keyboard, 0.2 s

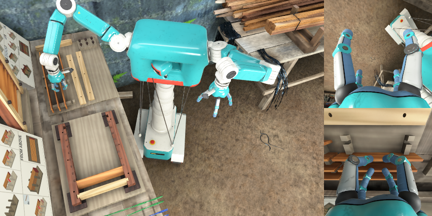R -525 1168 970, 0 100 0, -37 0 -93, 32, tips 0 -23 123, 23 0 123, 0 23 123, -22 0 123. L 294 910 703, 0 100 0, -99 0 10, 126, tips 0 73 123, 73 0 123, 0 -73 123, -73 0 123. Base. Camera 1253, 5 81 58, 100 -6 0

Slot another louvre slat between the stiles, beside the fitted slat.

R> a1 f16 x1
